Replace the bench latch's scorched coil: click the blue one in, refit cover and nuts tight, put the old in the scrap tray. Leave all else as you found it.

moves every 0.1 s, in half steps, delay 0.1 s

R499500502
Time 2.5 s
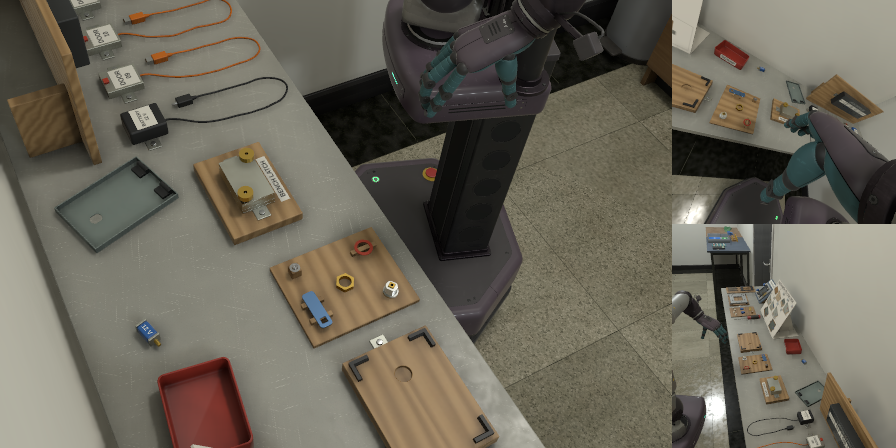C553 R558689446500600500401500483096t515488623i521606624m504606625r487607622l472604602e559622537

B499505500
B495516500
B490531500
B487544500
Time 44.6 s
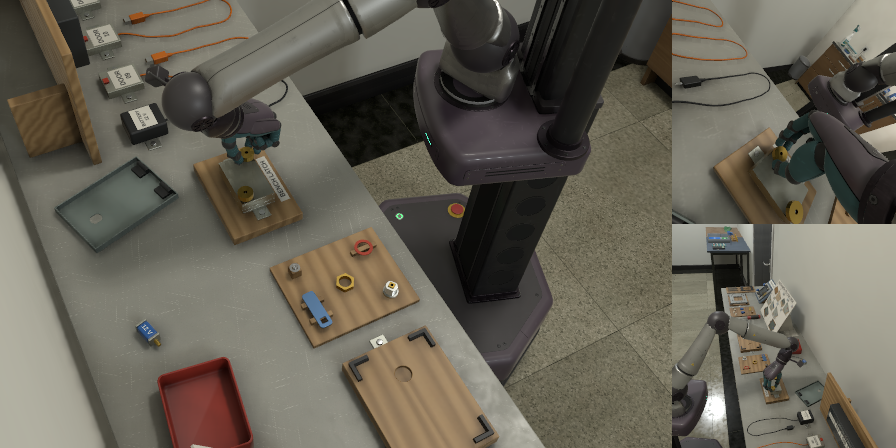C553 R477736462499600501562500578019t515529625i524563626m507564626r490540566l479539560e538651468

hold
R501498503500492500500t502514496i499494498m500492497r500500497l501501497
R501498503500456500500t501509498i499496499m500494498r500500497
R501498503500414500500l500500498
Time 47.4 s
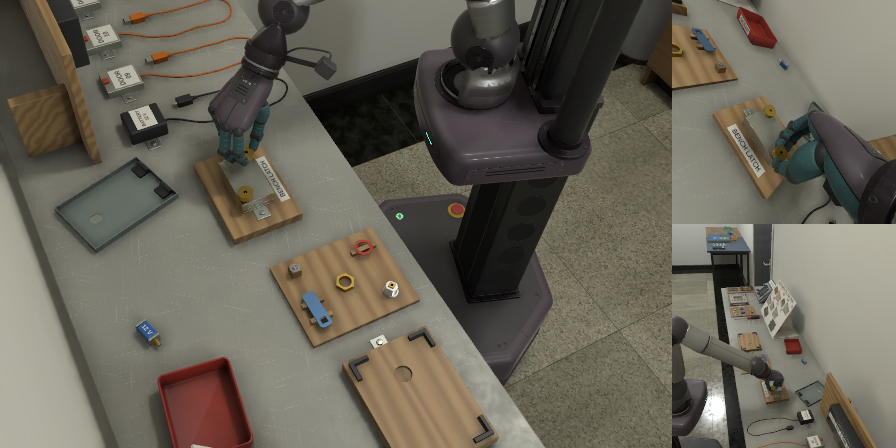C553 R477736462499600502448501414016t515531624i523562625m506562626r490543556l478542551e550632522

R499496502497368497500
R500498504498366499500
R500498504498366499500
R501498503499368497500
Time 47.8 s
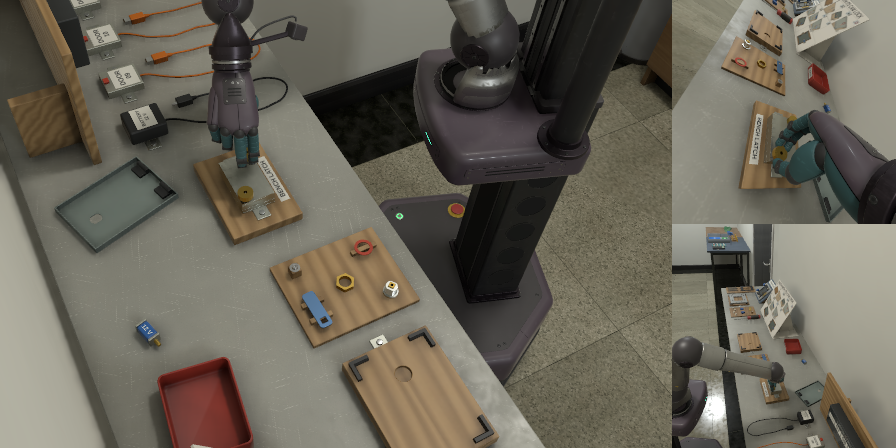C553 R477736461499600500523501403016t515531624i523562625m506562626r490543556l478542551e531643533

R501498503501368498500
R501500503501368498500
R501500503503366499500
R501498503503366499500
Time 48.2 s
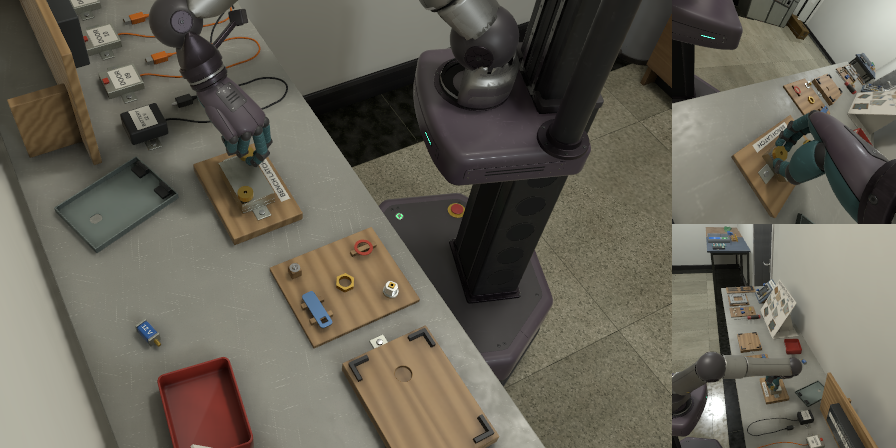C553 R477736462499600499586501448016t514531624i523562625m506562626r490543556l478542551e514655529

R499496502503380497500
R499488502503420497500
R501482503
R501472503
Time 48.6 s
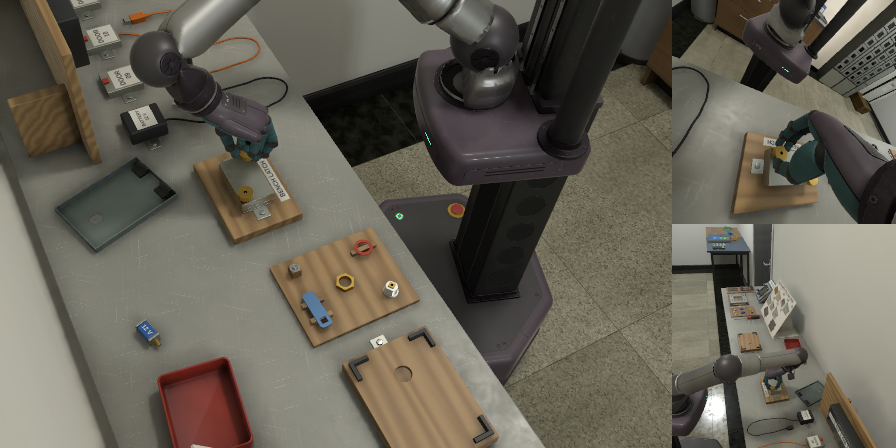C553 R477735461500600499599500516016t514531624i523562625m506562626r490543556l478542551e506663518

R503470503
R502478501
hold
Rt502509497i499495498m500494497
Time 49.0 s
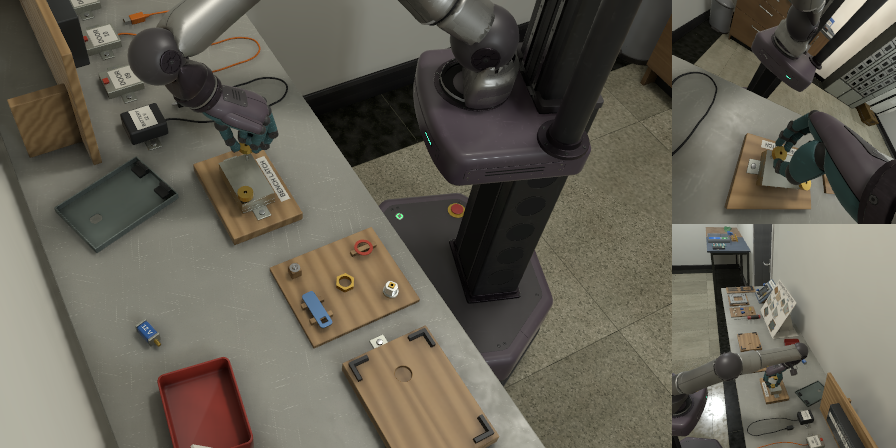C553 R477731462500600500598500521016t513531624i524562625m506562626r490543556l478542551e506662517

Rt502508498m500495498
hold
R503498503
R520498525i499496499m500496498
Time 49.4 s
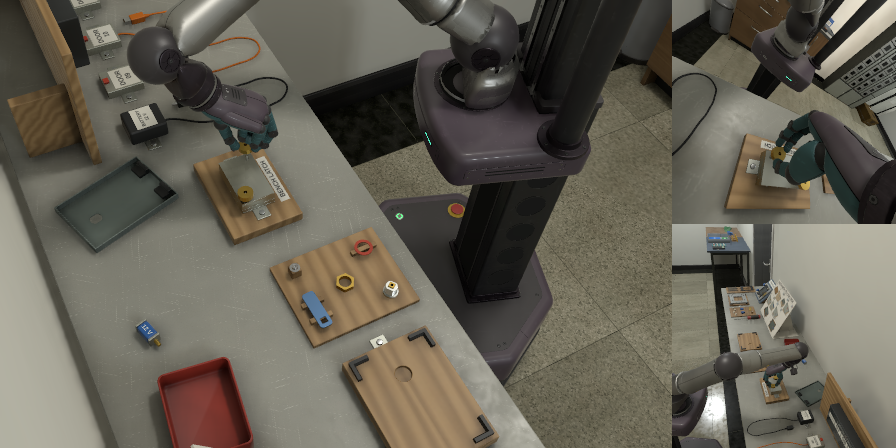C553 R477731462500600500598500521016t514530624i523562625m506561625r490543556l478542551e506662517

R543498555
R563502580
R571512588
R566538579t501511497i499494498m500495498
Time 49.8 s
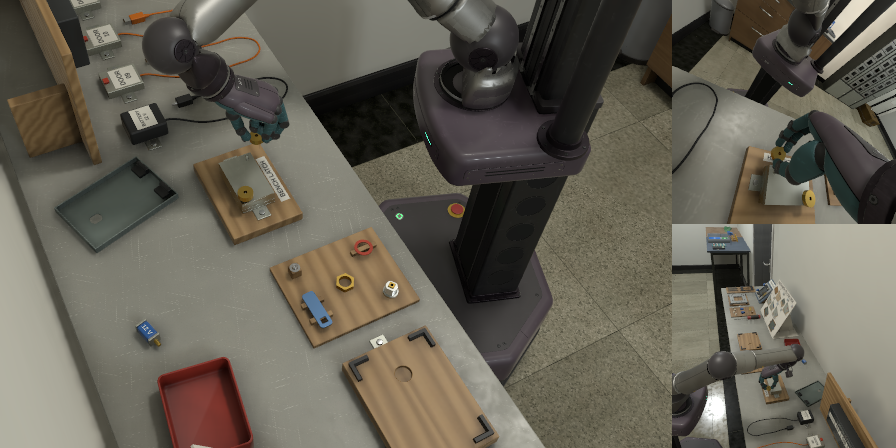C553 R483731469500600500598500521016t514530624i523562625m506561625r490543556l478542551e511657524

R553564563t501513497m500494498
R533578541t502513496i499493498
R519574522
R510554508t502513496m500493497
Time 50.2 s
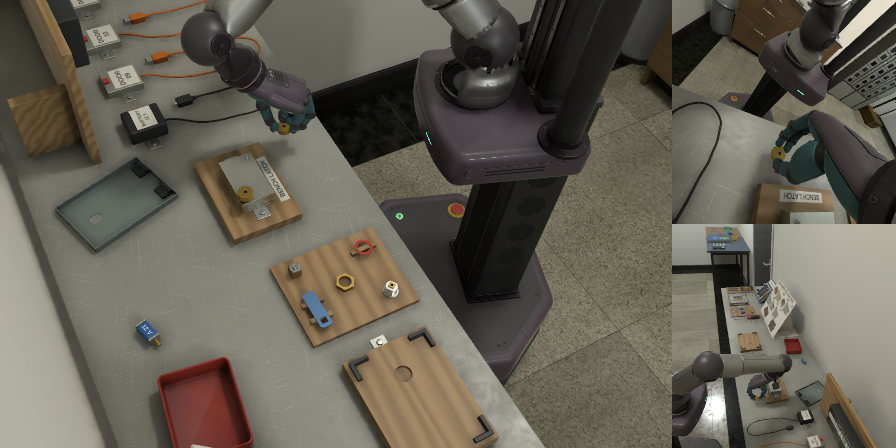C553 R492740480500600500598500521014t515532624i524561625m506561625r490543556l478542551e517653532

R503530503t500504499m500499499
R502514501t500499501i500502501m500502500r500499501l500499501
R502512501500498500500t499490504i501507502m500508502r500500503
Rt499482504i501512502m500513502r500498505l501497506
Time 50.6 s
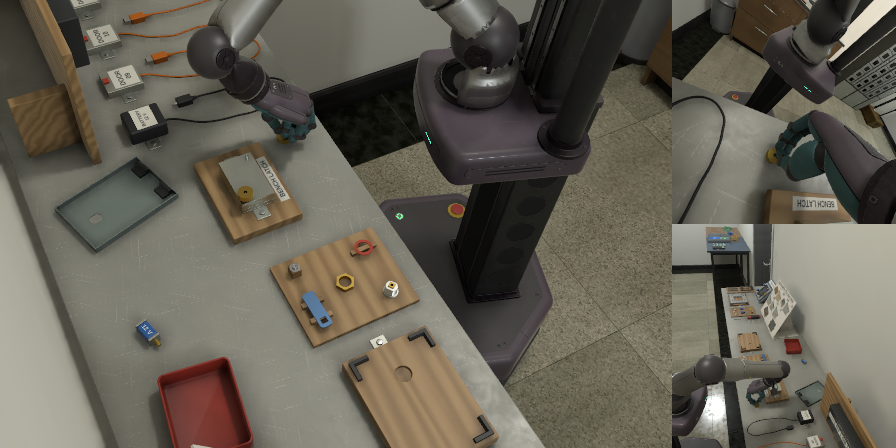C553 R493746481500600500598500521000t516544620i523556623m506555623r490543556l478542551e515655533

Rt498480505i501512502m500512502r500498508l501498505
Rt498477505
R499512502t498475506i500503500r500499505l500500502
Rt498472505r500500502
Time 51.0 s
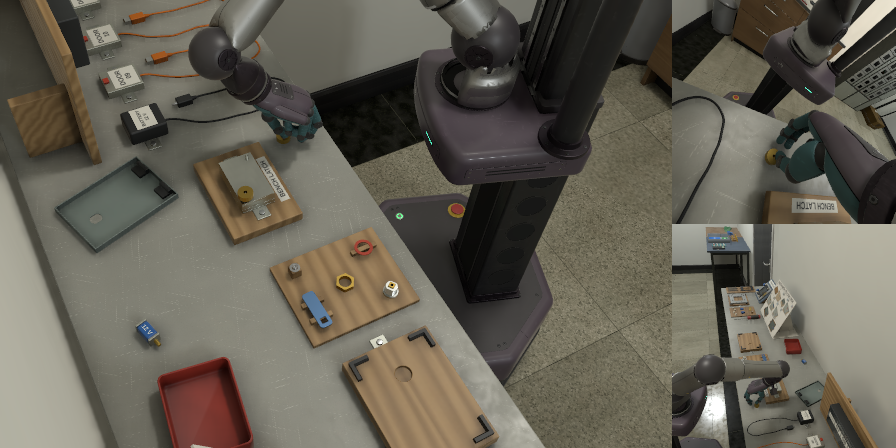C553 R493746481500600500598500522013t517541620i524569626m506569625r490540564l478539556e515655533

Rt497469505l501500502
R496504500500504500500t497467505
R494480500500518500500t497466505l501500502
R493454495498540499500t498469503i500501500m500502500
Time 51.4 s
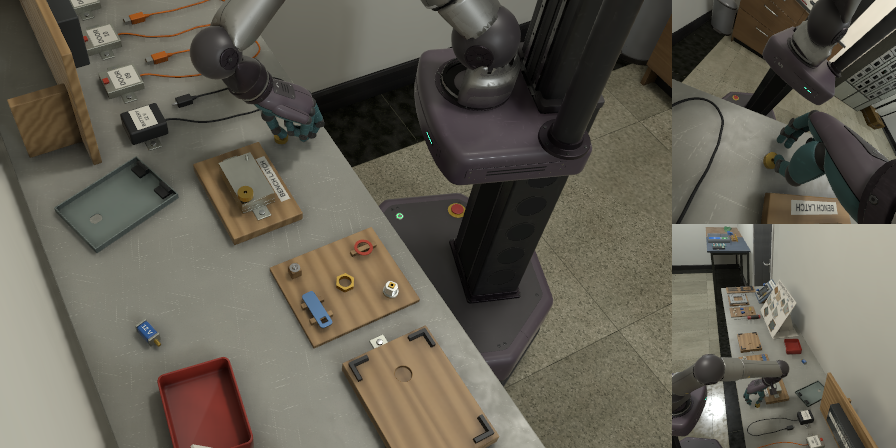C553 R494746481500600501598500521022t516532622i524569625m506569625r490540566l479539558e516655533

R492426486498574499500t500484500l500500501
R492412476500602500500t501510500i500501500m500501500
R486420458500620500500t501518500
R479438443500626500500t501517499
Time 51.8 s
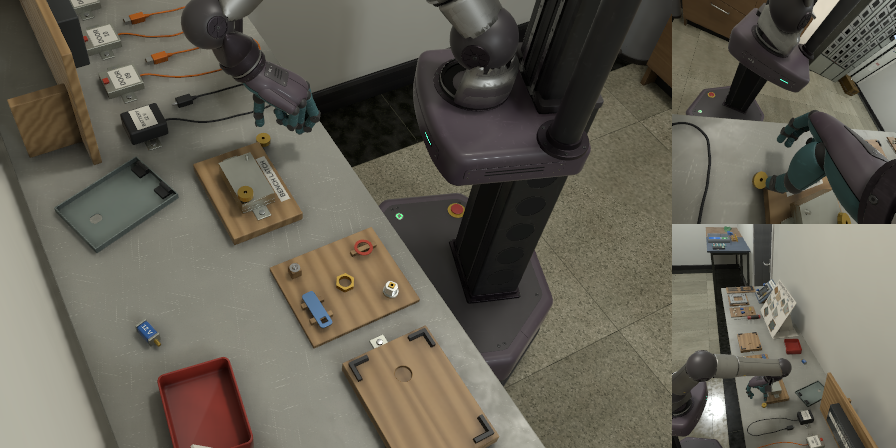C553 R492736479500600500599500484050t514506625i524570625m506571625r490540566l479539560e523649535

R475458432498628499500
R474474430498628499500
R475486432498628499500t500501500
R476494435499628502500
